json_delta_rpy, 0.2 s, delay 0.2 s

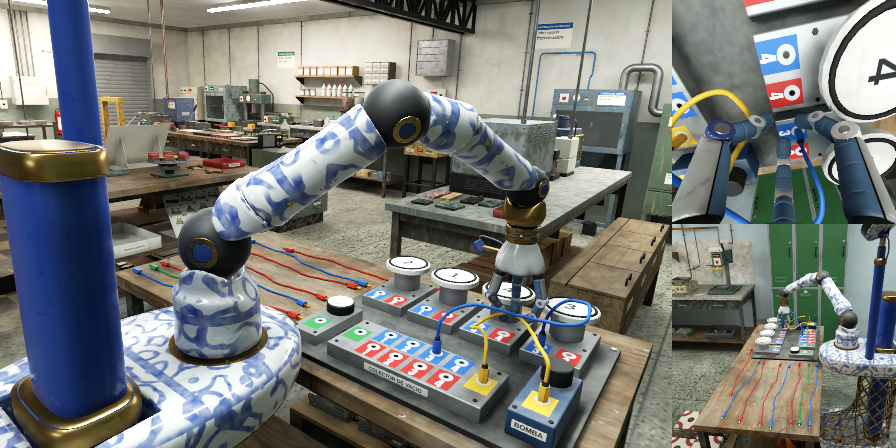R 513 -327 958, 4 -3 -100, 77 -64 5, 29, tips 0 -22 147, 19 11 146, -20 11 147. Base. Camera -373 -605 1363, 74 62 -26, 64 -76 3

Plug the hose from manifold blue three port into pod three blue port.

{"arm": {"position": {"x": 0.5, "y": 0.4, "z": 4.9}}}
